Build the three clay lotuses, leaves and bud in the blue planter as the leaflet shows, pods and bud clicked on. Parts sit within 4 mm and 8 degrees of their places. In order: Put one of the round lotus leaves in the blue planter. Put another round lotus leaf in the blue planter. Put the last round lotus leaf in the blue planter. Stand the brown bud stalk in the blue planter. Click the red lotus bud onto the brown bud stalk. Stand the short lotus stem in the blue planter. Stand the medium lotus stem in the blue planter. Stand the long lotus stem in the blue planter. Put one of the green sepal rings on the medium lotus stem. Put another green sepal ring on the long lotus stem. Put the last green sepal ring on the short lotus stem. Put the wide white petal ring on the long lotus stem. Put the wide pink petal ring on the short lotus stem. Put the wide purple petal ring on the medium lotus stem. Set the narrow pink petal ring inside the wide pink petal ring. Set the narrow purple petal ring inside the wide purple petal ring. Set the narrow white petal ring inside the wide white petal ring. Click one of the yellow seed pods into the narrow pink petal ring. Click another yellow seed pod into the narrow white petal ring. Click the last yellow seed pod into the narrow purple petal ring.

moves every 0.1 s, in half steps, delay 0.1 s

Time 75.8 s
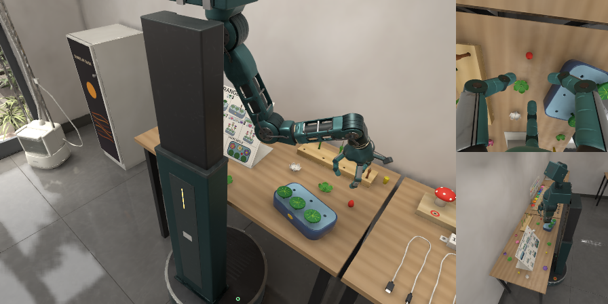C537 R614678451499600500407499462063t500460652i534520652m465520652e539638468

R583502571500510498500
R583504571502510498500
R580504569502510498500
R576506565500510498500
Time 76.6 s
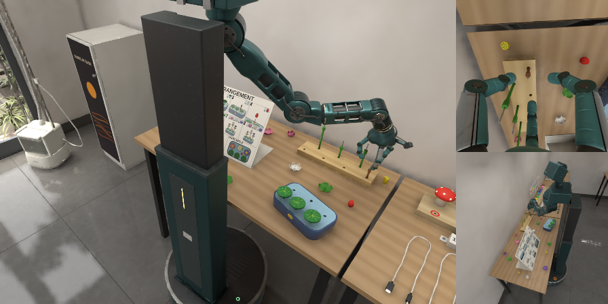C537 R643682476499600500403499474063t500460652i534520652m465520652e560623478

R502510502
hold
hold
R500506498t500502500i498499500m502499500
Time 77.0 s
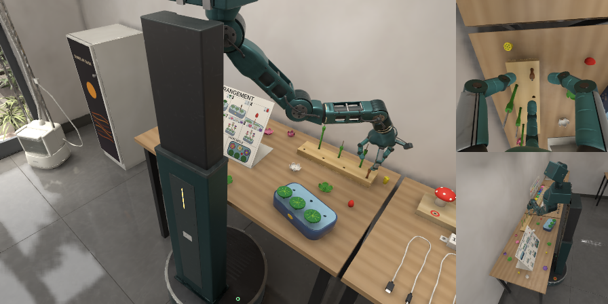C537 R643683476500600500403500475063t500460652i534520652m465520652e561623478

R500512498t500504500i496498500m504498500
R500522498500500498500t500504500
R502530496t500504500i496498500m504498500
R500534496t500504500i497498500m504498500
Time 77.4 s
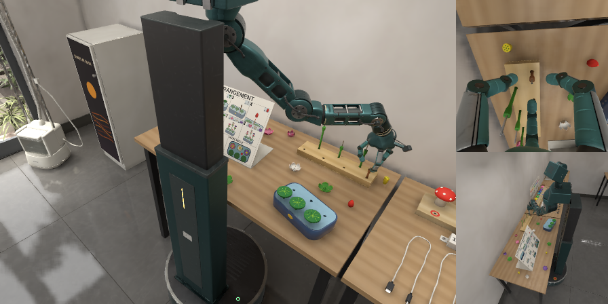C537 R643688476500600500403500475054t500464652i531518652m469518652e561623478

R500532498t500504500i497498500m504498500
R500524500t500504500i497498500m504498500
R500516500t500504500i497498500m504498500
Rt500504500i497498500m504498500
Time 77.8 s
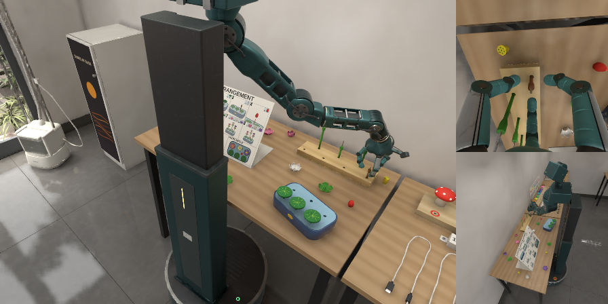C537 R643693475500600500403500475045t500469652i527516652m474515652e562622477

Rt500504500i497498500m504498500
Rt500504500i497498500m504498500
R500500500498502500500t500504500i497498500m504498500
Rt500504500i497498500m504498500
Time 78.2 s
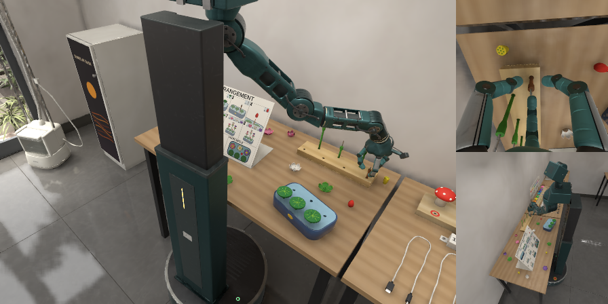C537 R643693475500600500403500475036t500474652i524514652m478513652e561622478

R500500500500500500500t500504500i497498500m504498500
Rt500504500i497498500m504498500
Rt500504500i497498500m504498500
Rt500504500i497498500m504498500
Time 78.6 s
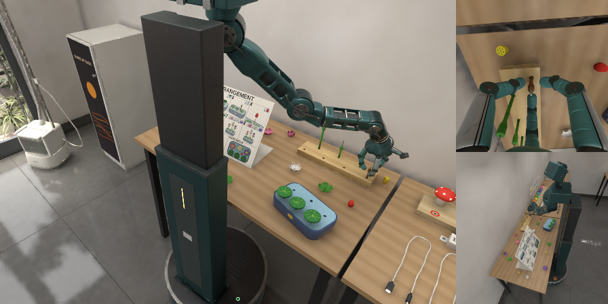C537 R643693475500600500403500475026t500479652i520512652m482510652e562622478

Rt500504500i497498500m504498500
Rt500504500i497498500m504498500
Rt500504500i497498500m504498500
Rt500504500i497498500m504498500
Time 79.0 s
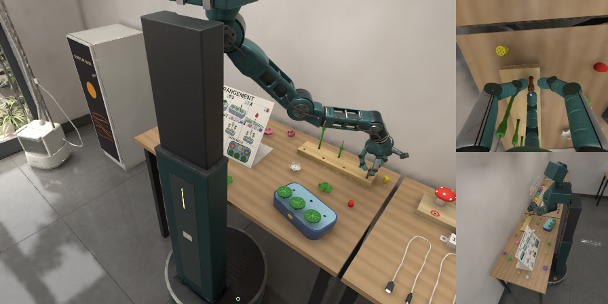C537 R643693475500600500403500475017t500484652i517510652m487508652e562622478

Rt500504500i497498500m504498500
R500492500t500504500i497498500m504498500
R500484500t500504500i497498500m504498500
R498468500t500504500i496498500m504497500
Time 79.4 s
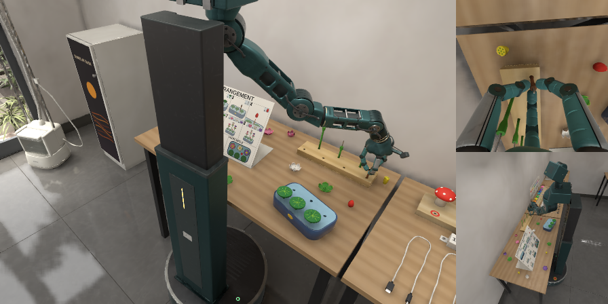C537 R643691475500600500403500475010t500488652i514508652m490506653e561623478

R498454500t500502499i497499499m503498498
R496446498500502500500t500504497i493496496m507496495
R488448492500504500500t500508495i489494493m511494492
R471458479500508500500
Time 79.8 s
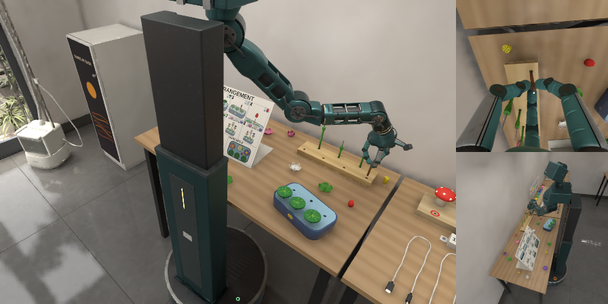C537 R642681474501600500403501477007t500489652i513507652m491505652e559625478

R453470466500512502500m510494494
R432480452500518502500
R420486443500524502500
R412490437500526502500
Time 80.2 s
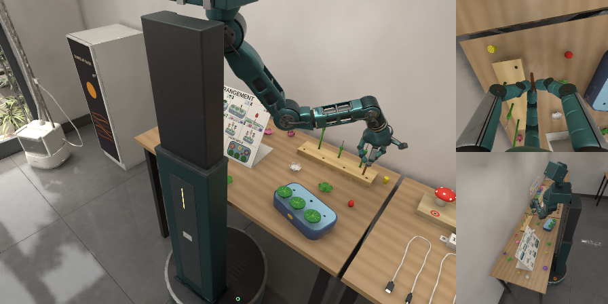C537 R629676465501600500401501489007t500489652i513507652m491505652e548634475

R410494435500526500500
R410498435500526500500
R410500435500526502500
R410500435500526502500
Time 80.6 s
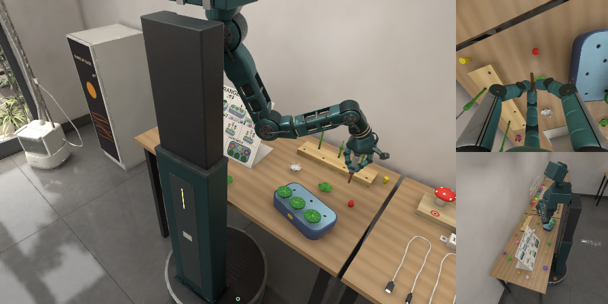C537 R609675451501600500400501509007t500489652i513507652m491505652e533642472

R410500435500526502500
R410502437500526502500
R412504437500526502500
R414504437500526502500
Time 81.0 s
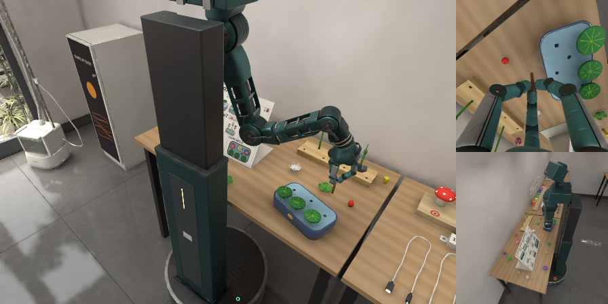C537 R590675437501600500404501528007t500489652i513507652m491505652e521646472

R418506441500526502500
R430510452498522502500
R447514464498516502500
R469516477498510500500
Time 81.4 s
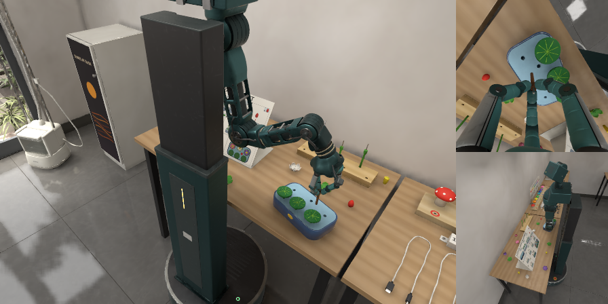C537 R575677427501600500410501543007t500489652i513507652m491505652e513648473

R486516488
R496512496
R498504498500500502500
R500500500
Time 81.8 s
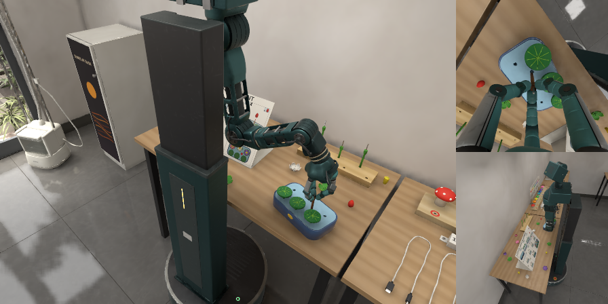C537 R573679425501600500411501545007t500489652i513507652m491505652e511648473

hold
hold
R500504500
R500508502498500502500
